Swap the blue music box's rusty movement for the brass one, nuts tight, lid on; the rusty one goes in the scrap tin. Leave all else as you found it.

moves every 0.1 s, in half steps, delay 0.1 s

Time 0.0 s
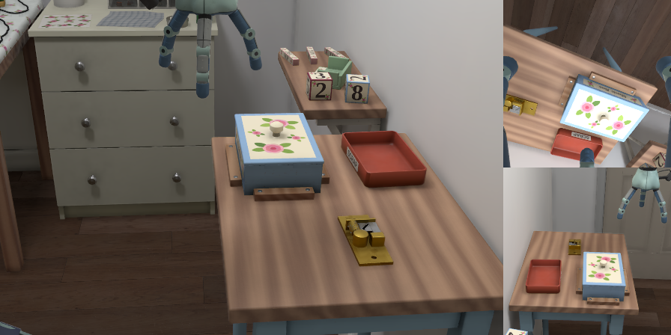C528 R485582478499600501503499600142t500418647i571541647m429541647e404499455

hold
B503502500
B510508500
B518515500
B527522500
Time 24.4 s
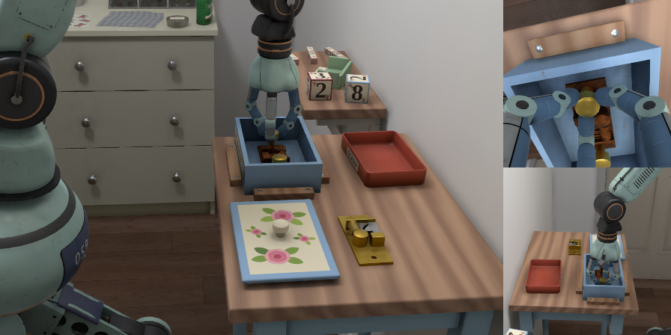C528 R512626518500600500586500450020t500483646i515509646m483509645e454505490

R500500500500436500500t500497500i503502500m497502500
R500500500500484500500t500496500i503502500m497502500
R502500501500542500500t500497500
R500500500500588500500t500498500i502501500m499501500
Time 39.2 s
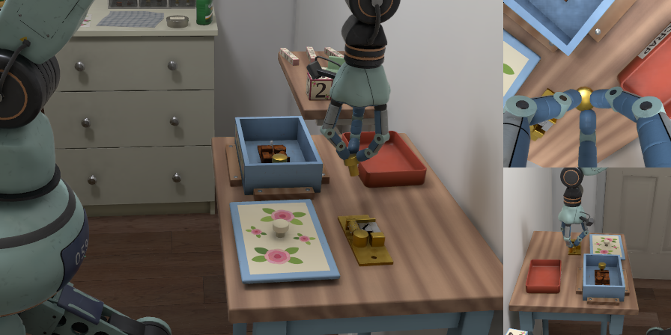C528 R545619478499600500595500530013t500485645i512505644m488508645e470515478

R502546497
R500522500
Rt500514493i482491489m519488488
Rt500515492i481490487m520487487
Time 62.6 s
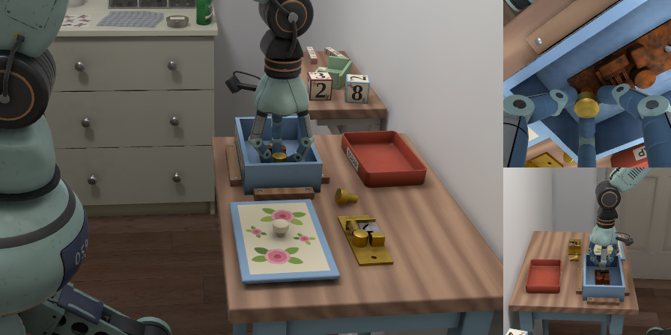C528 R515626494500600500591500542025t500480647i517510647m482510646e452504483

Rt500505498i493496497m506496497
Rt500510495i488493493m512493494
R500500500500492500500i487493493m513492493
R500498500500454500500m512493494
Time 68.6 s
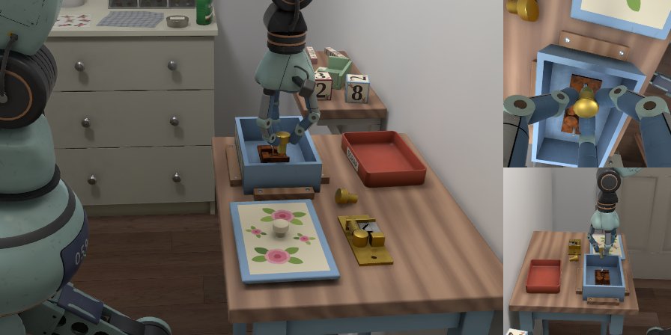C528 R516613487500600500405500533020t500482646i515509645m485509646e444501480

R507492451500572500500
R507496451500572500500
R508498450500570500500
R509502453500570500500
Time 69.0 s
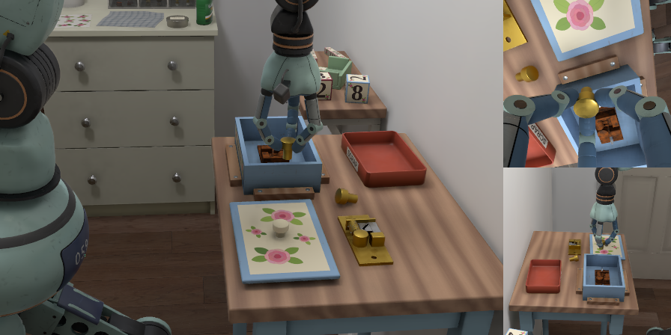C528 R518611476500600501436499577019t500482645i515509645m485509646e445501478

R509506453498570499500
R507512451498570499500
R508530454500566500500
R506546460500560500500
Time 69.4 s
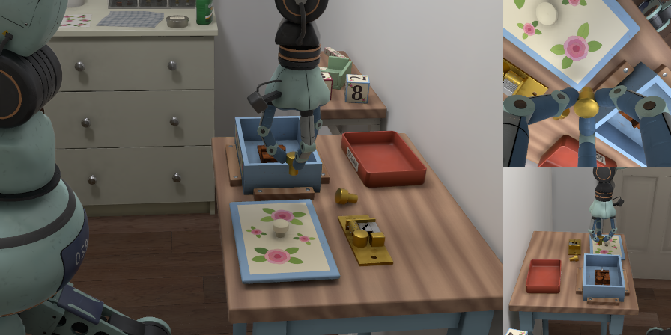C528 R519615466500600501483500598019t500482645i515509645m485509646e449502476

R504550476500538500500
R501542491500514500500
R501524498t500517491i481488488m520486487
R500508500498500499500t500515492i484489490m517488489
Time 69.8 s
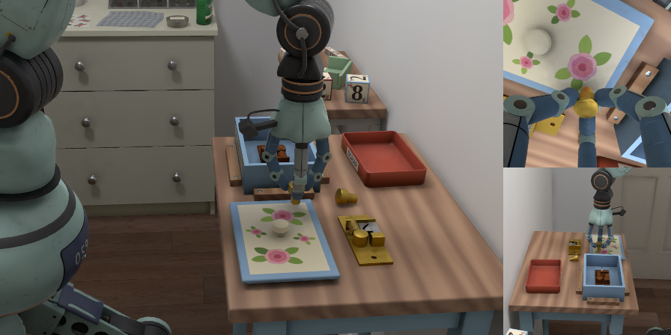C528 R520624463500600501500499600019t500482646i515509645m485509646e454505475

Rt500514494i486490492m515489491
hold
R500500500t500514493
R500502500
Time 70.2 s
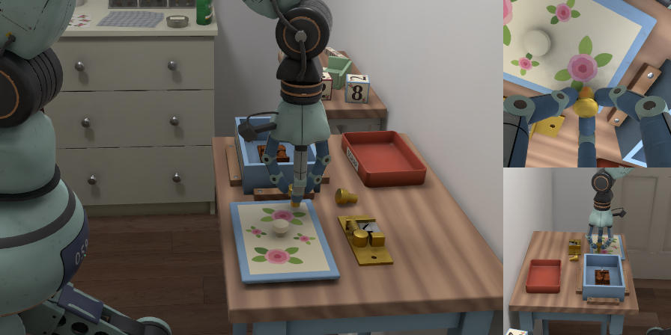C528 R520624463501600500500500600020t500481646i515508645m485509646e454505475

R500504500
R500506500
R500508500
R500506500
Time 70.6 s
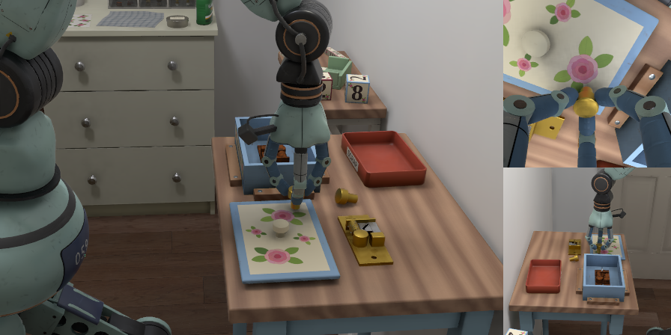C528 R520625463501600500500500600020t500481646i515508645m485509646e455505475

R500506500
R500506500
R500506500
R500506500
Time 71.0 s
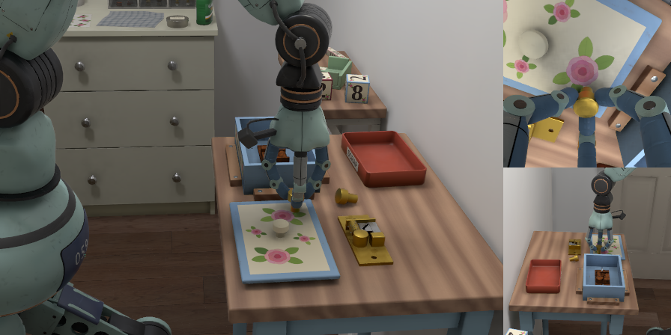C528 R520626463501600500500500600020t500481646i515508645m485509646e456506474

R500500500
Rt500515492i484490491m517488490
hold
hold
hold
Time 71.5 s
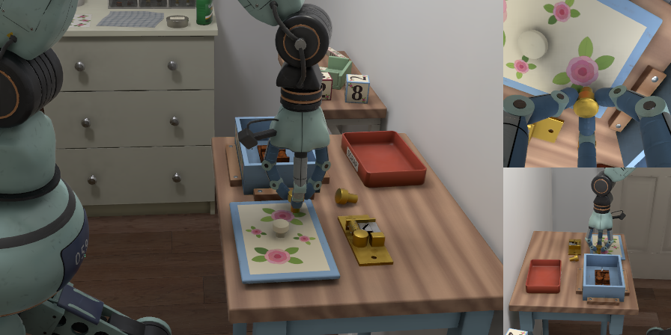C528 R520626463501600500500500600020t500481645i515509645m485509646e456506474

hold
Rt500513494i487491493m514490492
Rt500506498i494496497m506496497
Rt500499500i501500500m499500500
Rt500497500i502501500m498501500
R500500500t500496500i504502500m496502500
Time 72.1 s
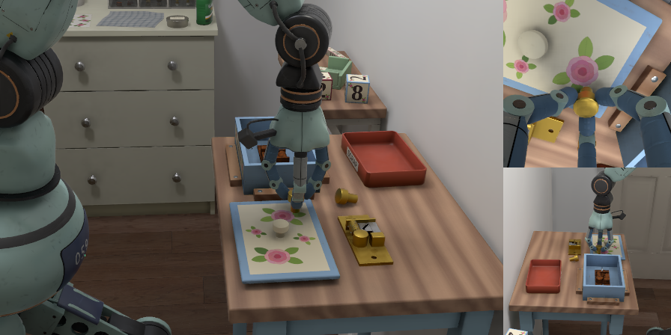C528 R520626463501600500500500600023t500479646i516509646m483510646e456506474

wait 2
Rt500499500i503502500m497502500
Rt500498500
Ri503502501
Rm499501501
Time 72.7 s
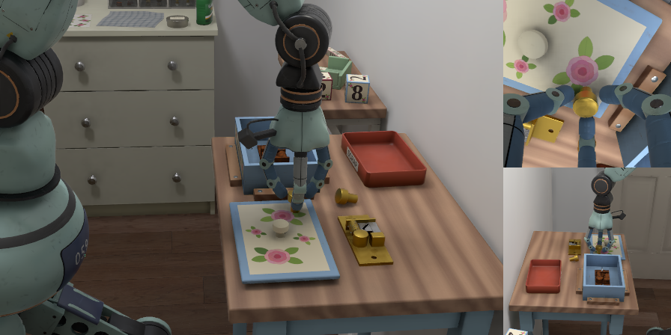C528 R520626463501600500500500600034t500475646i521512646m478512646e456506474

R500498500
hold
R499482502499502502500
R499462504500506503500t500496501i503502500m497502500
R498452523502524501500t500487501i511506500m489506500
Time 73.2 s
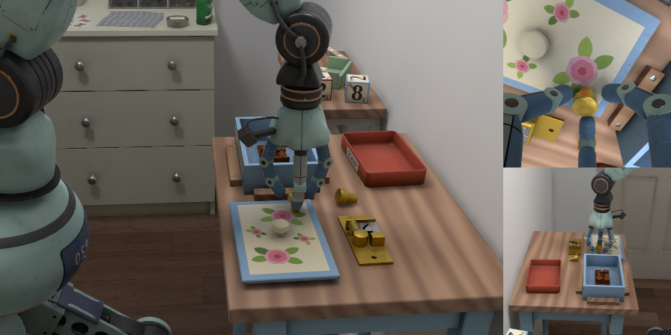C528 R520623463500600500501500600035t500475646i522513647m478513647e453505475

R496454544500546500500i511506500
R494468557500560500500t500491500
R492484563500566500500
R494494564502566501500
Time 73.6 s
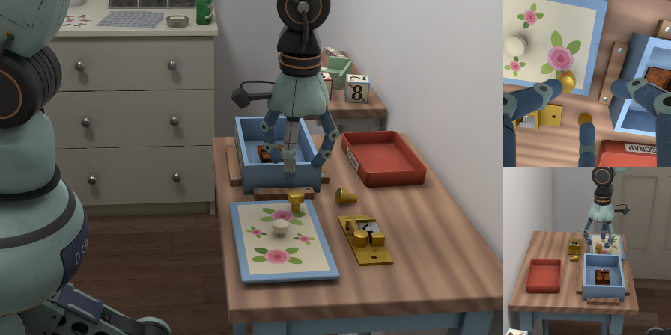C528 R519615473500600500536500593059t500462647i533519647m468519647e448502478

R494498564503568500500
R494500564501570498500
R493500566500568500500
R493500566503568500500
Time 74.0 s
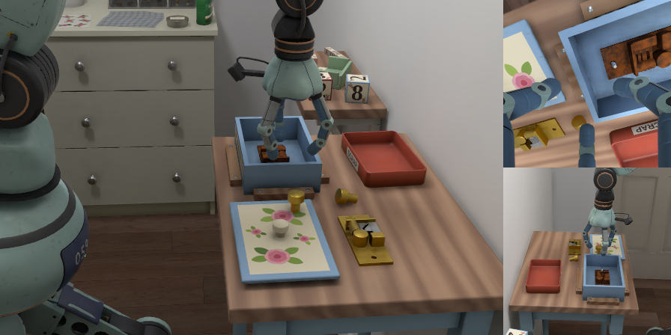C528 R517615487500600500577500564061t500462647i533519647m467519647e447502481

R494500564503568500500
R493502561503568500500
R494506557503562500500
R495512545500548500500
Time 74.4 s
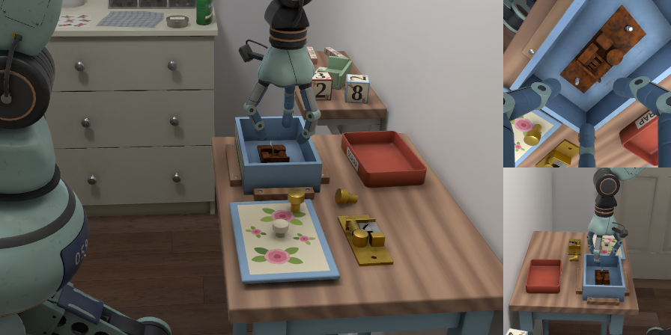C528 R516615501500600501598500519061t500462647i533519647m467519647e447502483

R496516529500532500500
R498514516503518500500
hold
R500500500500500500500
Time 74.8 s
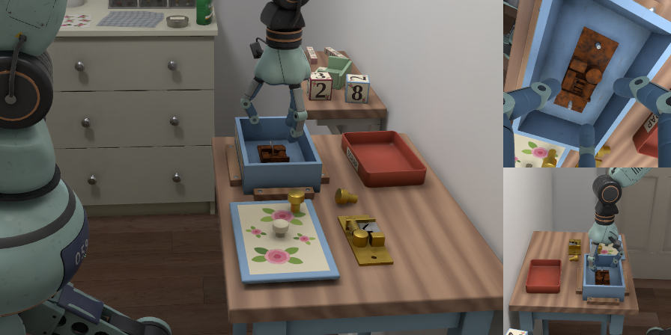C528 R515618506500600501600500498061t500462647i533519647m467519647e449503485

hold
hold
R500516497
R500532497
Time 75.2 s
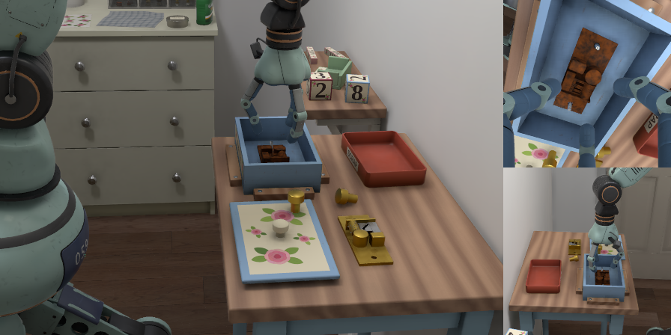C528 R515618506500600501600500498061t500462647i533519647m467519647e450503485

R501538498
R500534500
R500528500
R498526499
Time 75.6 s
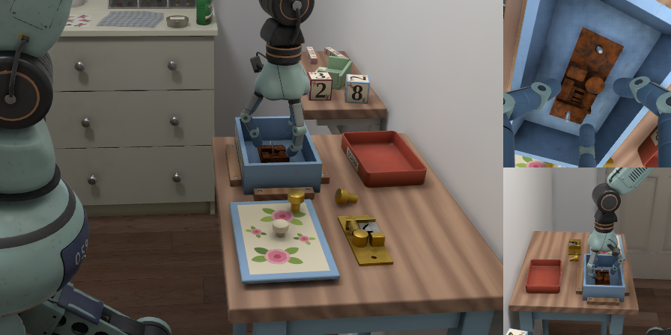C528 R515625506500600501600500498061t500462647i533519647m467519647e454505486

R500524500
R500520500t500504500i496498500m503498500
R497512500t500505499i494497499m506496499
R494504501t500511497i487493496m514492496
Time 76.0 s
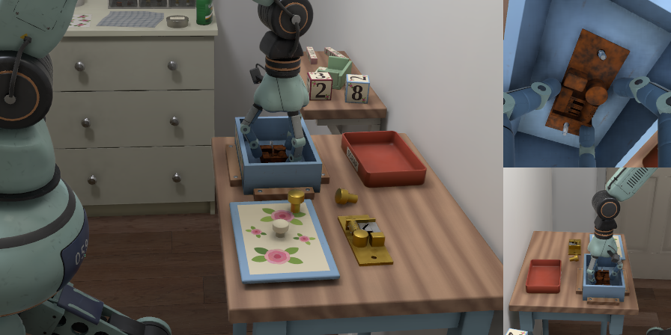C528 R515630506500600501600500498060t500462647i533519647m467519647e456506486

Rt500515495i482490493m520489492
Rt500512496i486492494m517490493
R500500500t500512496m517489493
Rt500514496i485491495m518488493
Ri485491494
Rm518488492
